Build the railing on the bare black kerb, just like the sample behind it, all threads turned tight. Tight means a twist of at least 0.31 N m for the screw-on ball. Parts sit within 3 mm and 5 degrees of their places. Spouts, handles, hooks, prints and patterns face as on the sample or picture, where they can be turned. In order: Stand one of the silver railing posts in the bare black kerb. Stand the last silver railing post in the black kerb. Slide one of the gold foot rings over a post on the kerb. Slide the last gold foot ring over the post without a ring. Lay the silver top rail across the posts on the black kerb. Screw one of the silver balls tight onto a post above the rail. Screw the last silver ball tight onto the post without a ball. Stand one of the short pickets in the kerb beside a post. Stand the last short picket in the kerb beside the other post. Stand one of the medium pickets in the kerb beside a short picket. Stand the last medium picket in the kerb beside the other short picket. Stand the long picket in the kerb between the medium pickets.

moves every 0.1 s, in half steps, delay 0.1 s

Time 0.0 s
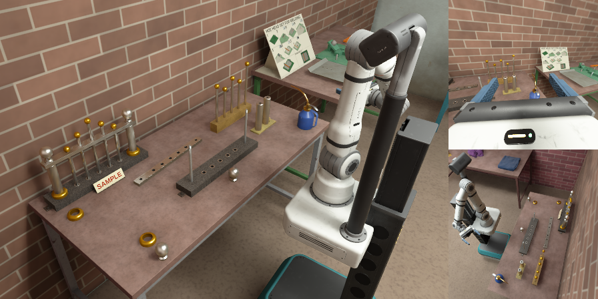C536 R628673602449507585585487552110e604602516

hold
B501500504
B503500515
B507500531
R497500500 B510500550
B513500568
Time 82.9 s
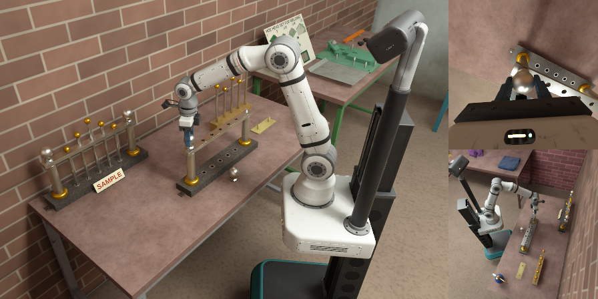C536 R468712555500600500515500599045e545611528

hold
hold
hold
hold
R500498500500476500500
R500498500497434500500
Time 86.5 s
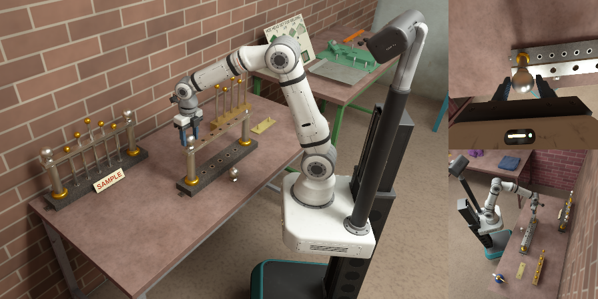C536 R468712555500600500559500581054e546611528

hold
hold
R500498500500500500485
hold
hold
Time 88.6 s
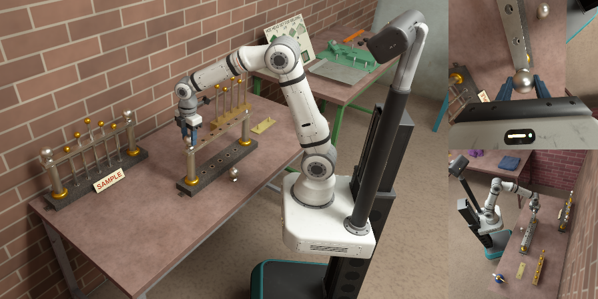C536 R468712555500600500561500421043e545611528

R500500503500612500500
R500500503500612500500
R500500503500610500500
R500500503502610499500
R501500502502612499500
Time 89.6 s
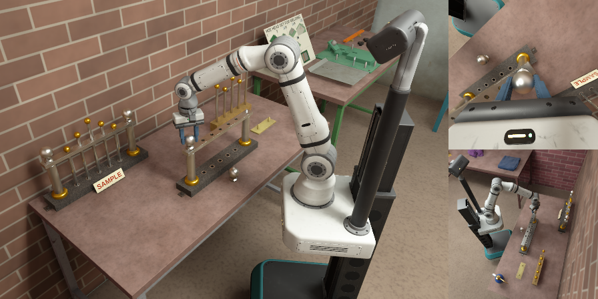C536 R468712555500600499403500475043e545611528

R501500502502610499500
R501500502502612499500
R503500500502612499500
R503500500500612497500
R503500500500612497500
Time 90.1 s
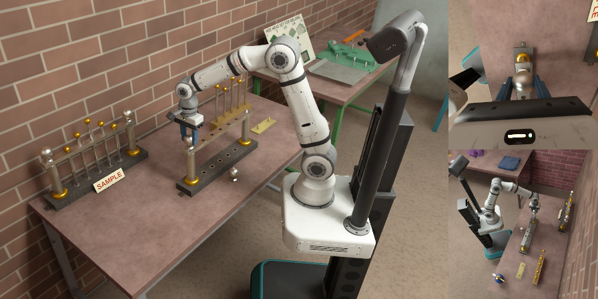C536 R468712555499600500425500567043e546611528

R503500500500612497500
R502500499500610497500
R502500499500604497500
R502500499499568498500
hold
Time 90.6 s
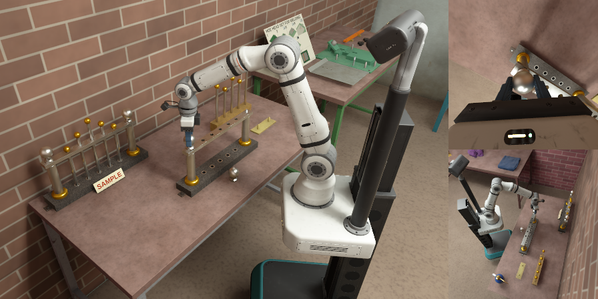C536 R468712555500600500510500599043e545611528

hold
hold
R502500499500500500510
hold
hold
hold
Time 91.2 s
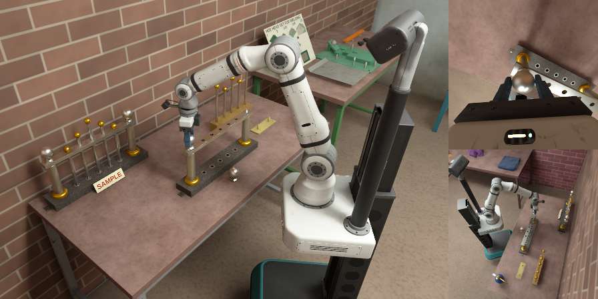C536 R468713555500600500515500599053e546611528

R498500501499476498500
R501500502499434498500
R501500502500402500500
R501500502498392501500
R500498500498390501500
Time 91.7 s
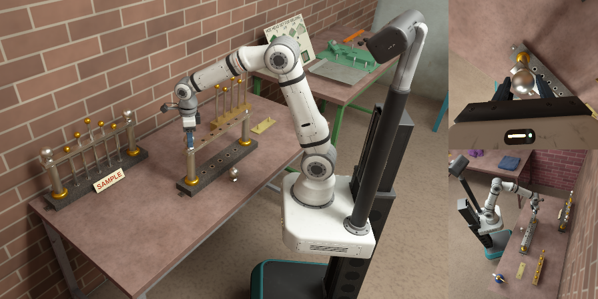C536 R468713555501600500476500597053e545611528

R500500500500388500500
R500500500500388500500
R500500500500388500500
R500500503499390498500
R500498500499390498500
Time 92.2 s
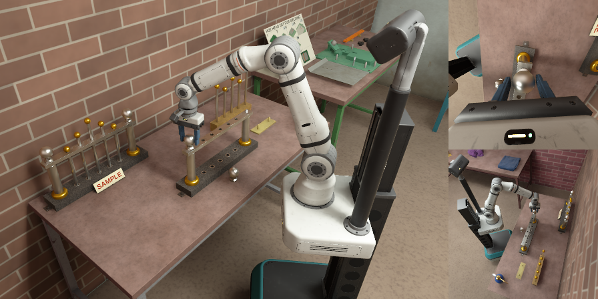C536 R468713555500600500406500534053e545611528

R500498500498388501500
R500500500498388501500
R501500502500388500500
R498500501500390500500
R499500498500390500500
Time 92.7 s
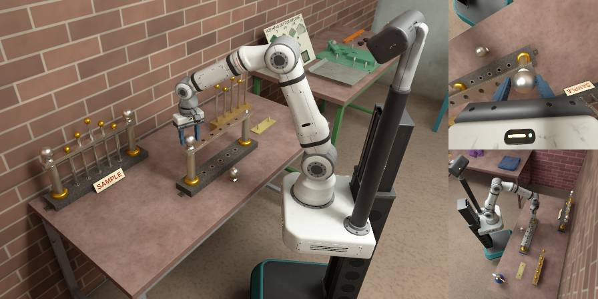C536 R468713555500600500420500440053e545611528

R500500500500388500500
R500500500499388498500
R500498500499388498500
R499500498500390500500
R499500498498390501500
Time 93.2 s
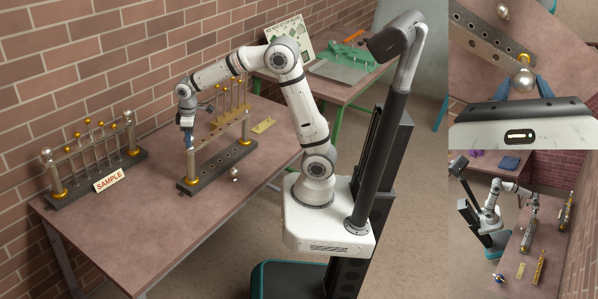C536 R468713555501600500506500400053e545611528

R502500499498388501500
R500500500500388500500
R502498499500388500500
R500498500500390500500
R500500500500390500500
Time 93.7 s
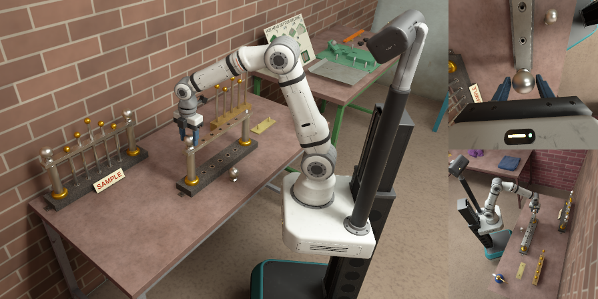C536 R468713555501600500586499450053e545611528

R500500500500388500500
R502500499500388500500
R502500499498390501500
R502500499498390501500
R500498500500388500500
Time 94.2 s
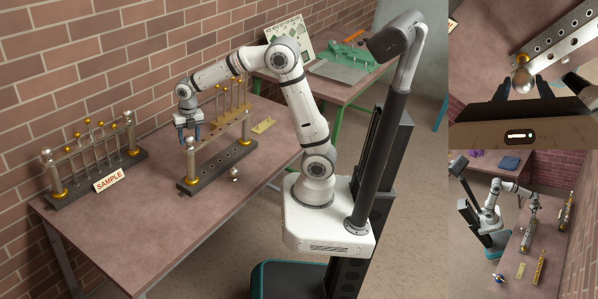C536 R468713555500600500590500544053e545611528

R501498502500412500500
R500500500500454500500
hold
R500500500
hold
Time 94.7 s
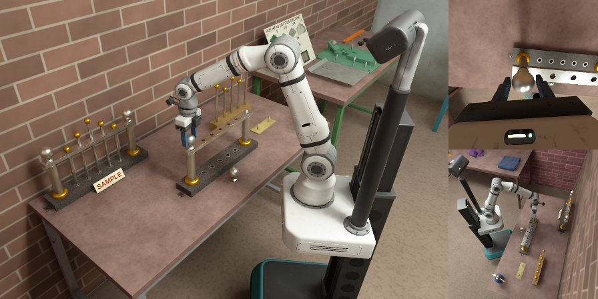C536 R468713555500600500549500587053e545611528

R500498500500500500486
R500500500
hold
hold
hold
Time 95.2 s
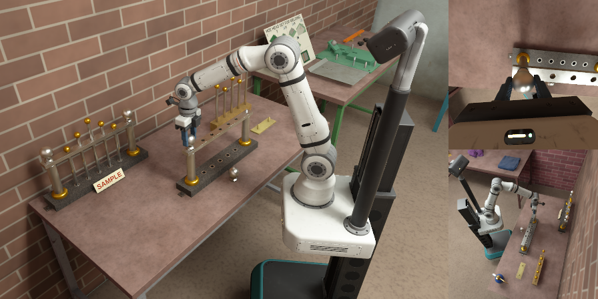C536 R468712555500600500549500587045e545611528

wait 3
R500500500500524500500
R500500500500566500500
R500500500500598500500
R500500500500610500500
R500500500500612500500
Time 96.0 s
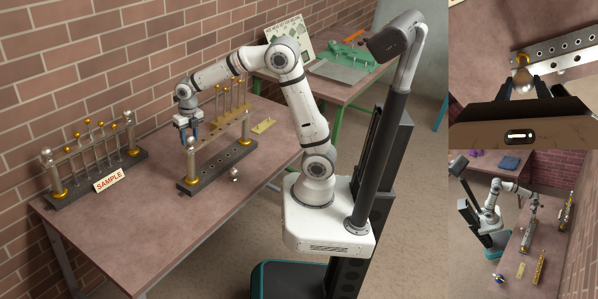C536 R468712555500600500584500554045e545611528

R500500500500612500500
R498500501502610499500
R498500501502610499500
R500500503500612500500
R500500503500612500500
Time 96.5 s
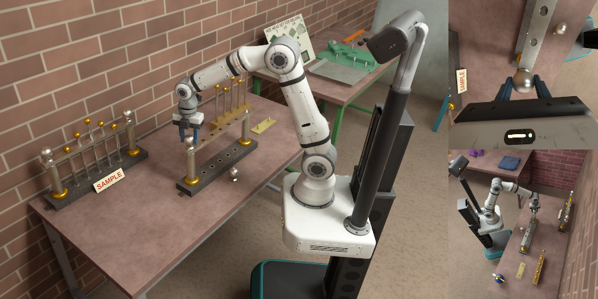C536 R468713555500600500591500459045e545611528

R500500503502612499500
R500500503502612499500
R500500503500612500500
R500500503500612500500
R501500502500610500500
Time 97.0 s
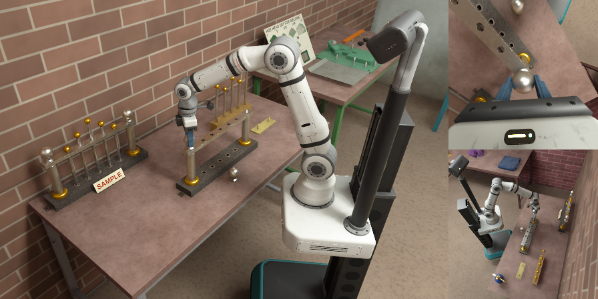C536 R468713555500600500516500401045e545611528

R501500502502610499500
R501500502502612499500
R502500503502612499500
R502500503502612499500
R502500503502612499500
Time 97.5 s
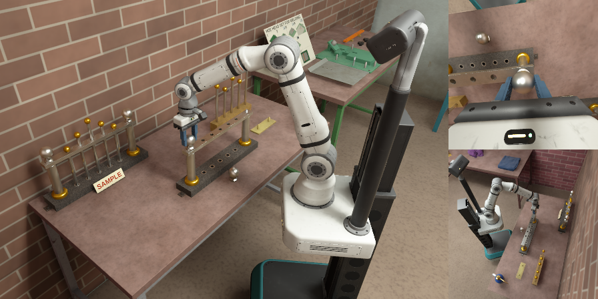C536 R468713555500600499427500432045e545611528

R501500502502612499500
R501500502502610499500
R503500500502610499500
R503500500500610497500
R503500500500612497500
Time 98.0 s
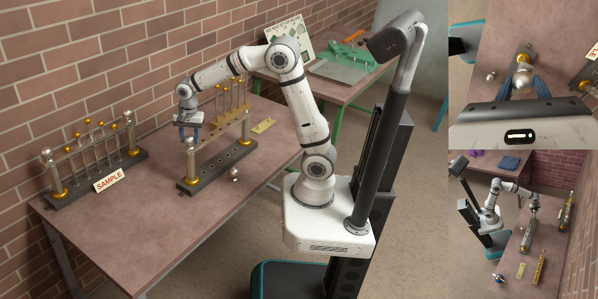C536 R468713555499600499403500524045e545611528

R503500500500612497500
R503500500500612497500
R503500500500612497500
R502500499500612497500
R502500499499610498500
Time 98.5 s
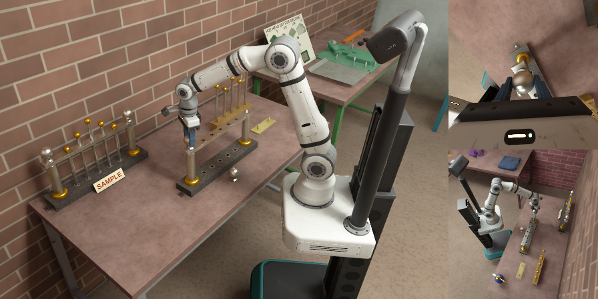C536 R468713555500600500467500594045e546611528

R502500499499588498500
R502500499500546500500
hold
hold
hold
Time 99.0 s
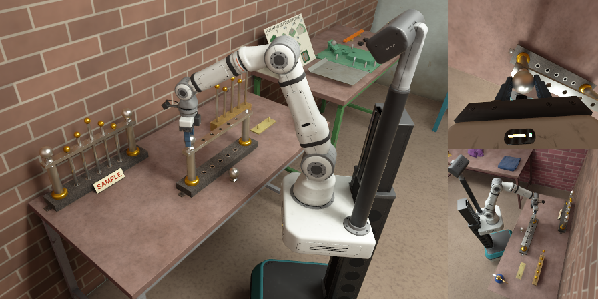C536 R468713555500600500516500599045e545611528

R502500499500500500510
R502500499500500500509
hold
R500500500
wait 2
R500500500500476500500
R501500502499434498500
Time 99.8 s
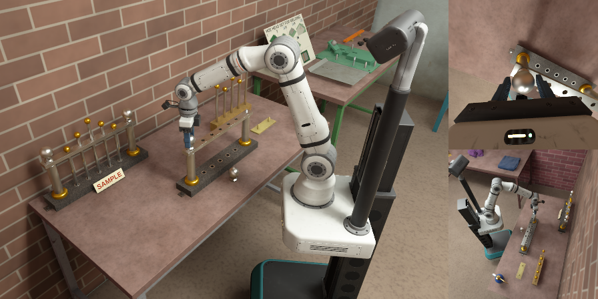C536 R468713555500600500516500599054e545611528

R501500502499402498500
R500498500498390501500
R500498500498388501500
R500498500500388500500
R501500502500388500500
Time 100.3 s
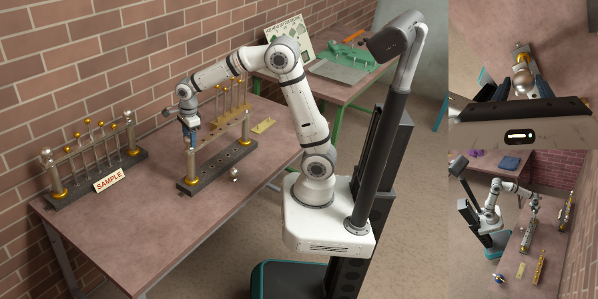C536 R468713555500600500441500581054e545611528

R500500500500388500500
R501500502500390500500
R498500501499390498500
R500500500499388498500
R500500500498388501500
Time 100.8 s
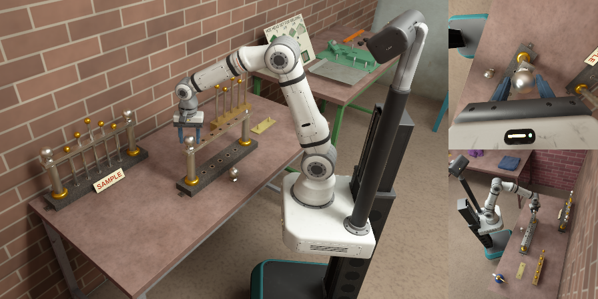C536 R468713555501600500400501496054e545611528

R500500500498388501500
R500498500500390500500
R497500500500388500500
R499500498500388500500
R500500500499388498500
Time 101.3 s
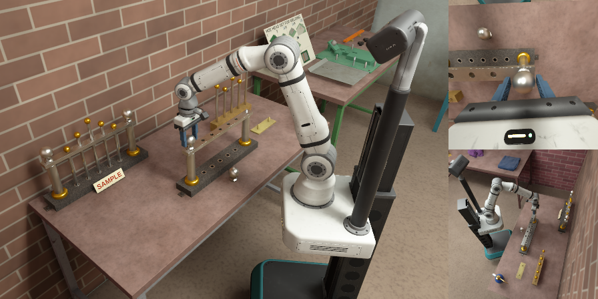C536 R468713555500600500449500414054e545611528

R500500500499390498500
R500500500500390500500
R500500500498388501500
R502498499498388501500
R500498500500388500500
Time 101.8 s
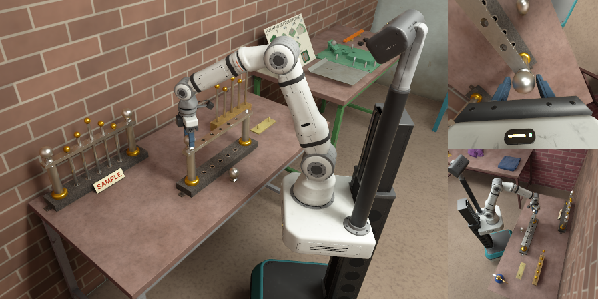C536 R468713555501600500544500410054e545612528

R500500500500390500500
R499500498500390500500
R500500500500388500500
R502498499500388500500
R502500499498388501500
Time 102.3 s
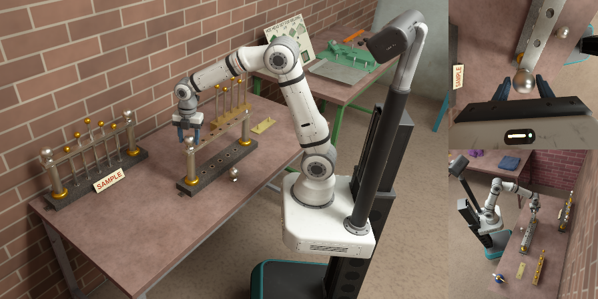C536 R468713555501600500599499487054e545612528

R502500499498388501500
R500500500500388500500
R500498500500390500500
R500500500500414500500
R501500502500454500500
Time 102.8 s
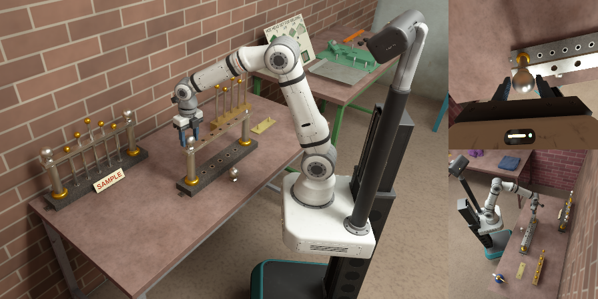C536 R468713555500600500566500575054e545611528

hold
hold
hold
R500500500500500500485
hold
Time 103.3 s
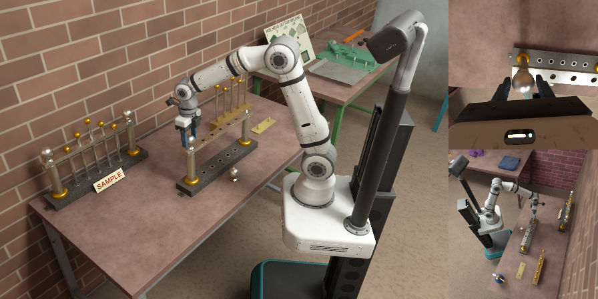C536 R468713555500600500549500587054e545611528

hold
hold
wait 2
R500498500500524500500
R500500500500566500500
R500500500500598500500
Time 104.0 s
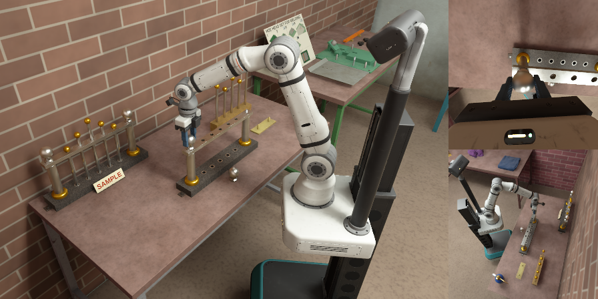C536 R468713555501600500554500584044e545611528

R500500500500610500500
R500500500500612500500
R500500500500612500500
R498500501502612499500
R498500501502612499500
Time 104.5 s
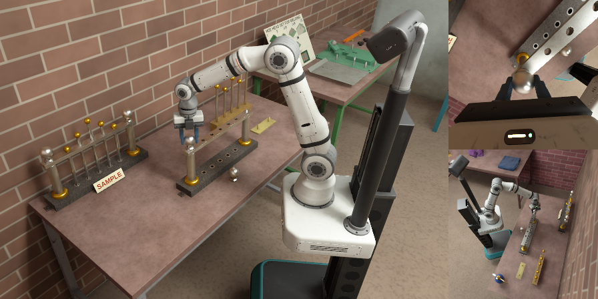C536 R468713555500600499600500507044e545611528

R498500501502612499500
R498500501500610500500
R498500501500610500500
R498500501502612499500
R500500503502612499500
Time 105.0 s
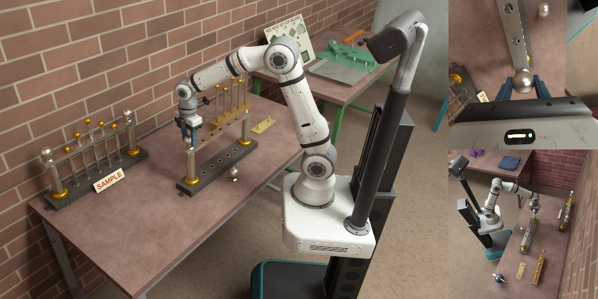C536 R468713555500600499561499421043e545612528

R500500503502612499500
R500500503503612500500
R500500503503612500500
R500500503503612500500
R501500502502612499500
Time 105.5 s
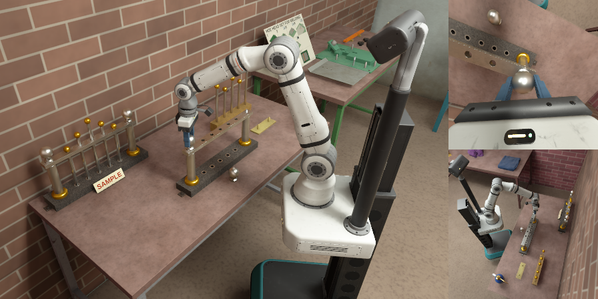C536 R468713555500600499467499405043e545612528

R501500502502610499500
R501500502503610498500
R501500502503612498500
R501500502500612497500
R501500502500614497500
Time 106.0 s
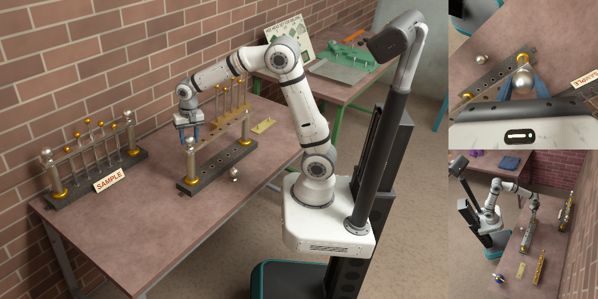C536 R468713555499600500403499474043e545611528

R500500500500464500500
hold
hold
hold
hold
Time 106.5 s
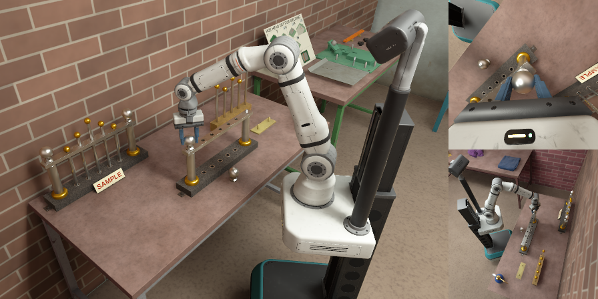C536 R468713555500600500403500476045e545611528

R500500500500508503500
R500500500500518503500
R500500500500522503500
R500500500500520503500
R499500498500512503500
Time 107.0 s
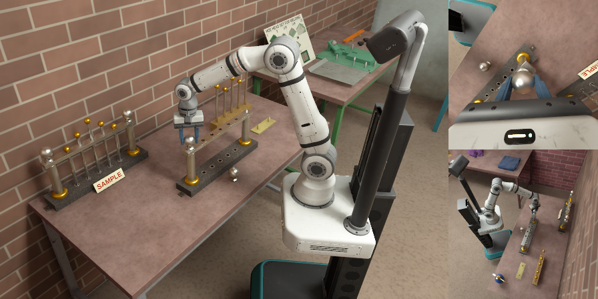C536 R468713555500600500401500485045e545611528

R499500498500506503500
hold
hold
R499500498500510503500
R500500500498516501500
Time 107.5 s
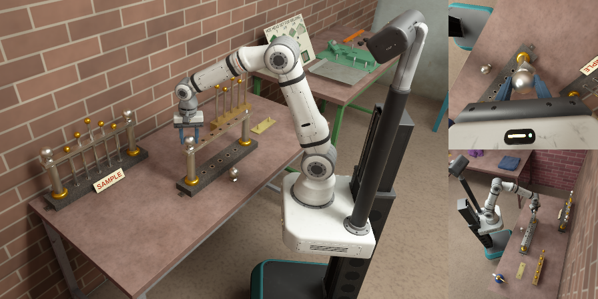C536 R468713555500600500400500490045e545611528

R500500500500522500500
R500500500500522500500
R500500500500516500500
hold
hold
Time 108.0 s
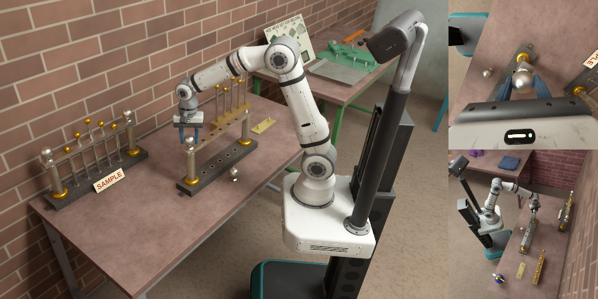C536 R468713555500600500400500502045e545611528

R500500500500506500516
hold
hold
hold
hold
